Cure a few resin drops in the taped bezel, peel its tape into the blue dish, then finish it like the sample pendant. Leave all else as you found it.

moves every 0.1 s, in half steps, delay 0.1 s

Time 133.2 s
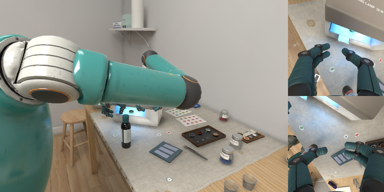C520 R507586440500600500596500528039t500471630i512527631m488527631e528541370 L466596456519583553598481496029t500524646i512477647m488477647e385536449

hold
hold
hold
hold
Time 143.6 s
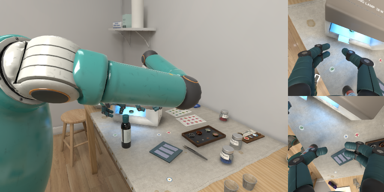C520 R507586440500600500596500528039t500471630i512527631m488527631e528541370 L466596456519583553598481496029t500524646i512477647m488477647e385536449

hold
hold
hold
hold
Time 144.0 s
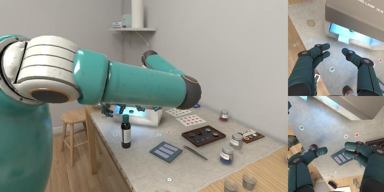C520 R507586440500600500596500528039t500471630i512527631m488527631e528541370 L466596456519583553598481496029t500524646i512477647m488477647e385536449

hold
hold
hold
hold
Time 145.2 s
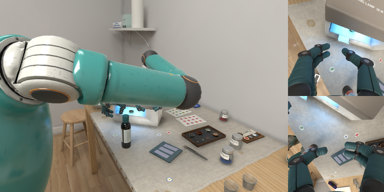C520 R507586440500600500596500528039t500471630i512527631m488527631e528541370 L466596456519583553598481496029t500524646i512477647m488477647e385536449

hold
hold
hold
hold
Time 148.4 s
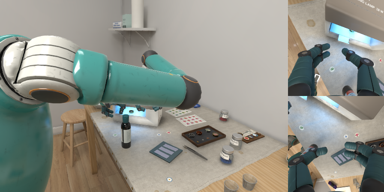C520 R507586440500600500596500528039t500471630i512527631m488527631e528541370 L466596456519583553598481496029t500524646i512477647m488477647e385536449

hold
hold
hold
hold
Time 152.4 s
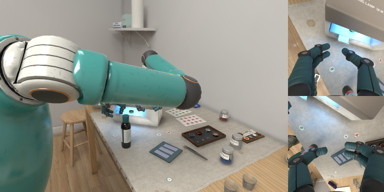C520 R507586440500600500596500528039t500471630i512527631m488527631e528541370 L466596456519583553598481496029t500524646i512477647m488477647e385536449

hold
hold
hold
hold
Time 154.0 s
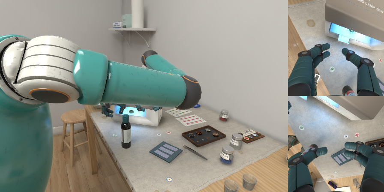C520 R507586440500600500596500528039t500471630i512527631m488527631e528541370 L466596456519583553598481496029t500524646i512477647m488477647e385536449

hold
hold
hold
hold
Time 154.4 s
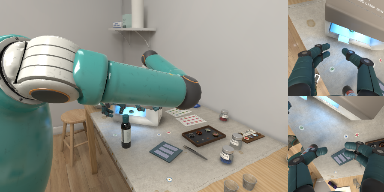C520 R507586440500600500596500528039t500471630i512527631m488527631e528541370 L466596456519583553598481496029t500524646i512477647m488477647e385536449

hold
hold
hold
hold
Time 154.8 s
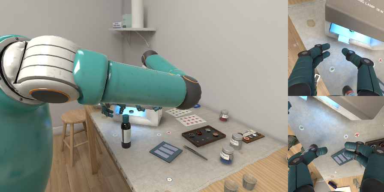C520 R507586440500600500596500528039t500471630i512527631m488527631e528541370 L466596456519583553598481496029t500524646i512477647m488477647e385536449

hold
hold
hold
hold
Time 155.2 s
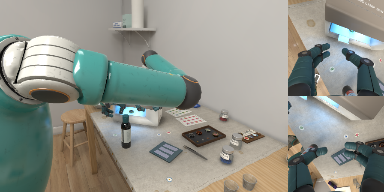C520 R507586440500600500596500528039t500471630i512527631m488527631e528541370 L466596456519583553598481496029t500524646i512477647m488477647e385536449

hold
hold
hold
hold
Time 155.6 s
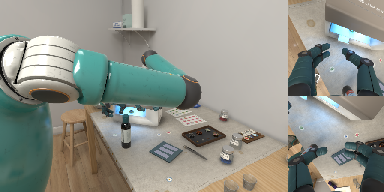C520 R507586440500600500596500528039t500471630i512527631m488527631e528541370 L466596456519583553598481496029t500524646i512477647m488477647e385536449

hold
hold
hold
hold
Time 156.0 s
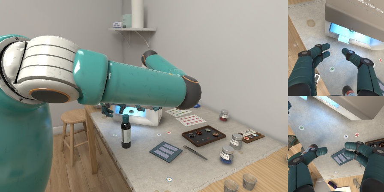C520 R507586440500600500596500528039t500471630i512527631m488527631e528541370 L466596456519583553598481496029t500524646i512477647m488477647e385536449

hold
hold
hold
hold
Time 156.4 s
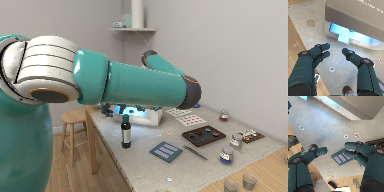C520 R507586440500600500596500528039t500471630i512527631m488527631e528541370 L466596456519583553598481496029t500524646i512477647m488477647e385536449

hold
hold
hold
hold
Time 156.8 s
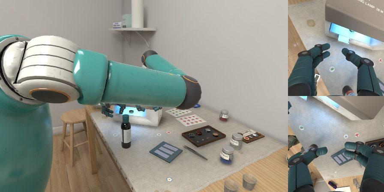C520 R507586440500600500596500528039t500471630i512527631m488527631e528541370 L466596456519583553598481496029t500524646i512477647m488477647e385536449

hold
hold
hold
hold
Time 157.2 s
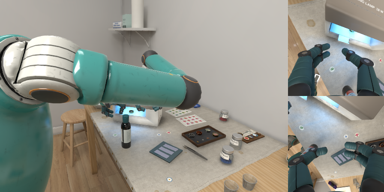C520 R507586440500600500596500528039t500471630i512527631m488527631e528541370 L466596456519583553598481496029t500524646i512477647m488477647e385536449

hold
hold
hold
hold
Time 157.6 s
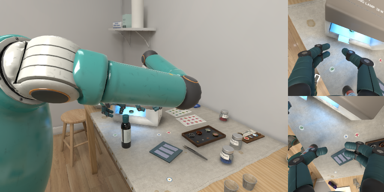C520 R507586440500600500596500528039t500471630i512527631m488527631e528541370 L466596456519583553598481496029t500524646i512477647m488477647e385536449

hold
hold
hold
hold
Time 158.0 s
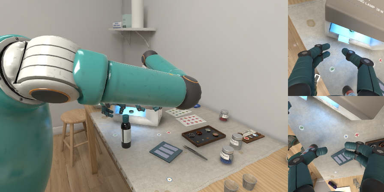C520 R507586440500600500596500528039t500471630i512527631m488527631e528541370 L466596456519583553598481496029t500524646i512477647m488477647e385536449

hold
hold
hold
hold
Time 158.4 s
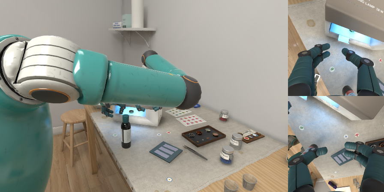C520 R507586440500600500596500528039t500471630i512527631m488527631e528541370 L466596456519583553598481496029t500524646i512477647m488477647e385536449

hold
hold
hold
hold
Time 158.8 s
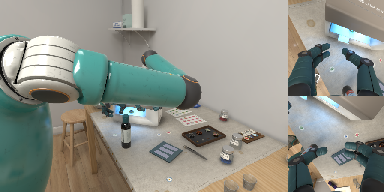C520 R507586440500600500596500528039t500471630i512527631m488527631e528541370 L466596456519583553598481496029t500524646i512477647m488477647e385536449

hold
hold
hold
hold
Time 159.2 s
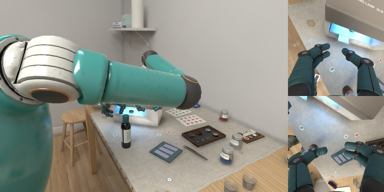C520 R507586440500600500596500528039t500471630i512527631m488527631e528541370 L466596456519583553598481496029t500524646i512477647m488477647e385536449

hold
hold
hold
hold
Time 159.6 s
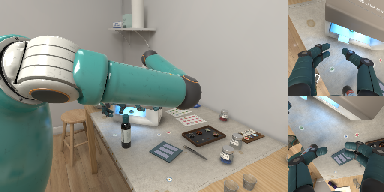C520 R507586440500600500596500528039t500471630i512527631m488527631e528541370 L466596456519583553598481496029t500524646i512477647m488477647e385536449

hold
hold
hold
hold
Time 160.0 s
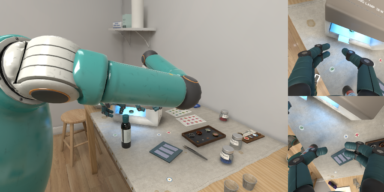C520 R507586440500600500596500528039t500471630i512527631m488527631e528541370 L466596456519583553598481496029t500524646i512477647m488477647e385536449

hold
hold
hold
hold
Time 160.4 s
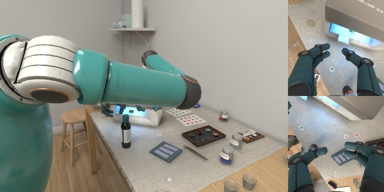C520 R507586440500600500596500528039t500471630i512527631m488527631e528541370 L466596456519583553598481496029t500524646i512477647m488477647e385536449

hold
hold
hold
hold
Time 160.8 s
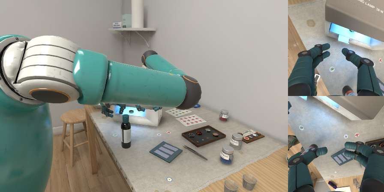C520 R507586440500600500596500528039t500471630i512527631m488527631e528541370 L466596456519583553598481496029t500524646i512477647m488477647e385536449

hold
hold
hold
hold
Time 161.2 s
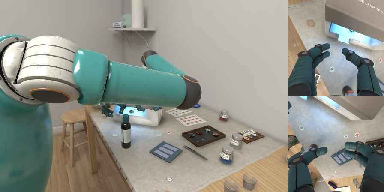C520 R507586440500600500596500528039t500471630i512527631m488527631e528541370 L466596456519583553598481496029t500524646i512477647m488477647e385536449

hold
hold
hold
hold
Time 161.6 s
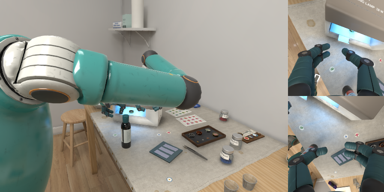C520 R507586440500600500596500528039t500471630i512527631m488527631e528541370 L466596456519583553598481496029t500524646i512477647m488477647e385536449

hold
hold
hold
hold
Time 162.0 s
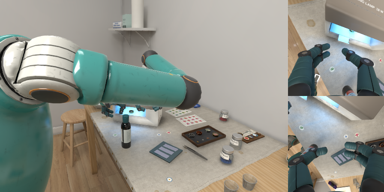C520 R507586440500600500596500528039t500471630i512527631m488527631e528541370 L466596456519583553598481496029t500524646i512477647m488477647e385536449

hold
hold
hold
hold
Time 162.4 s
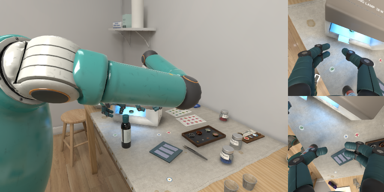C520 R507586440500600500596500528039t500471630i512527631m488527631e528541370 L466596456519583553598481496029t500524646i512477647m488477647e385536449

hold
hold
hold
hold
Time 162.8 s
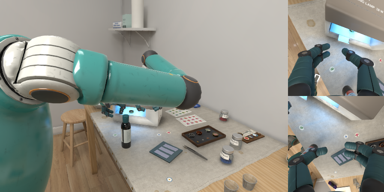C520 R507586440500600500596500528039t500471630i512527631m488527631e528541370 L466596456519583553598481496029t500524646i512477647m488477647e385536449

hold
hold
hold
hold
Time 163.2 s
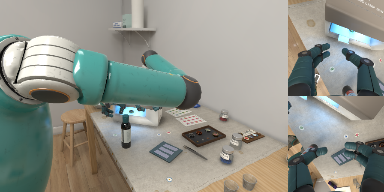C520 R507586440500600500596500528039t500471630i512527631m488527631e528541370 L466596456519583553598481496029t500524646i512477647m488477647e385536449

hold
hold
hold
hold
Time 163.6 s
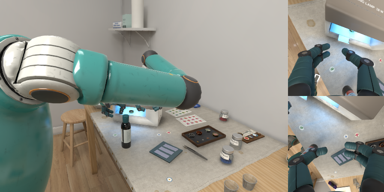C520 R507586440500600500596500528039t500471630i512527631m488527631e528541370 L466596456519583553598481496029t500524646i512477647m488477647e385536449

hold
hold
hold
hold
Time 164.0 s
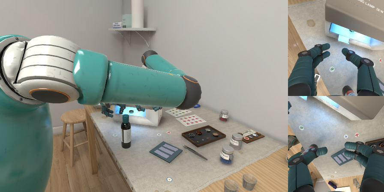C520 R507586440500600500596500528039t500471630i512527631m488527631e528541370 L466596456519583553598481496029t500524646i512477647m488477647e385536449

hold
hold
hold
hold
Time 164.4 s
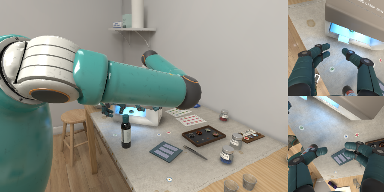C520 R507586440500600500596500528039t500471630i512527631m488527631e528541370 L466596456519583553598481496029t500524646i512477647m488477647e385536449

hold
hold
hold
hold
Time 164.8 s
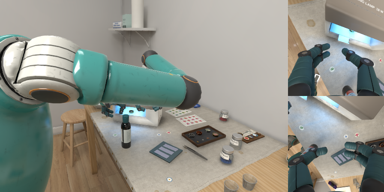C520 R507586440500600500596500528039t500471630i512527631m488527631e528541370 L466596456519583553598481496029t500524646i512477647m488477647e385536449

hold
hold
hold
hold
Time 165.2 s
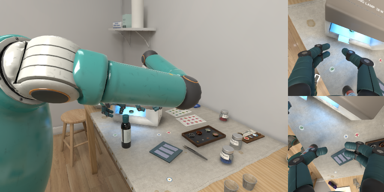C520 R507586440500600500596500528039t500471630i512527631m488527631e528541370 L466596456519583553598481496029t500524646i512477647m488477647e385536449

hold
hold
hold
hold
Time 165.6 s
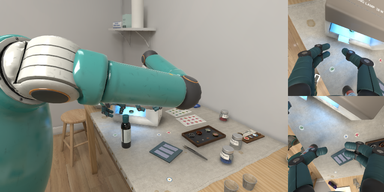C520 R507586440500600500596500528039t500471630i512527631m488527631e528541370 L466596456519583553598481496029t500524646i512477647m488477647e385536449

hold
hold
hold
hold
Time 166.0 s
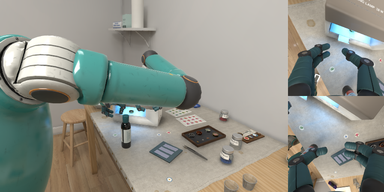C520 R507586440500600500596500528039t500471630i512527631m488527631e528541370 L466596456519583553598481496029t500524646i512477647m488477647e385536449

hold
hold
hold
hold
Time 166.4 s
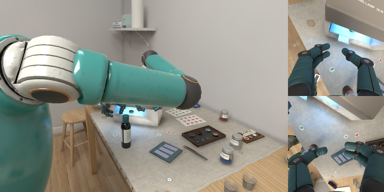C520 R507586440500600500596500528039t500471630i512527631m488527631e528541370 L466596456519583553598481496029t500524646i512477647m488477647e385536449

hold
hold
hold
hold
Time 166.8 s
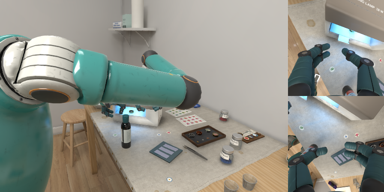C520 R507586440500600500596500528039t500471630i512527631m488527631e528541370 L466596456519583553598481496029t500524646i512477647m488477647e385536449

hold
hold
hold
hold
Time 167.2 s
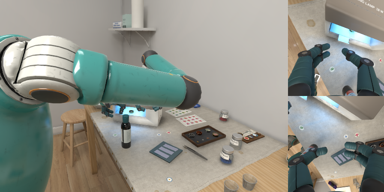C520 R507586440500600500596500528039t500471630i512527631m488527631e528541370 L466596456519583553598481496029t500524646i512477647m488477647e385536449

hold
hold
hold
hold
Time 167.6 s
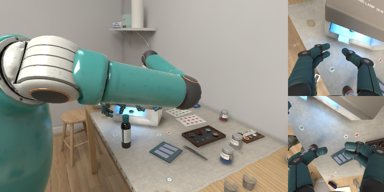C520 R507586440500600500596500528039t500471630i512527631m488527631e528541370 L466596456519583553598481496029t500524646i512477647m488477647e385536449

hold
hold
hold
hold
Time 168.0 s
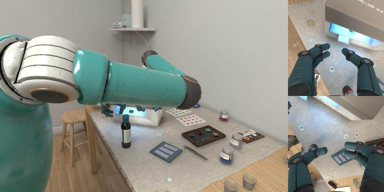C520 R507586440500600500596500528039t500471630i512527631m488527631e528541370 L466596456519583553598481496029t500524646i512477647m488477647e385536449

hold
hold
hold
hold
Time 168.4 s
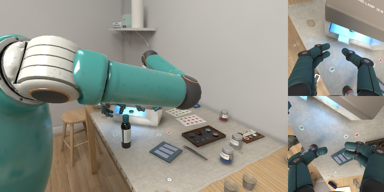C520 R507586440500600500596500528039t500471630i512527631m488527631e528541370 L466596456519583553598481496029t500524646i512477647m488477647e385536449

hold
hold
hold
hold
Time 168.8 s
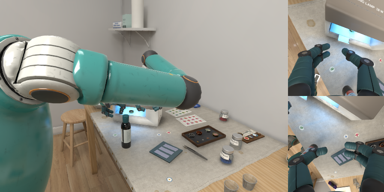C520 R507586440500600500596500528039t500471630i512527631m488527631e528541370 L466596456519583553598481496029t500524646i512477647m488477647e385536449

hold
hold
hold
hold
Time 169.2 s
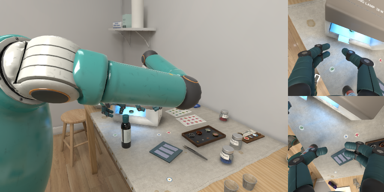C520 R507586440500600500596500528039t500471630i512527631m488527631e528541370 L466596456519583553598481496029t500524646i512477647m488477647e385536449

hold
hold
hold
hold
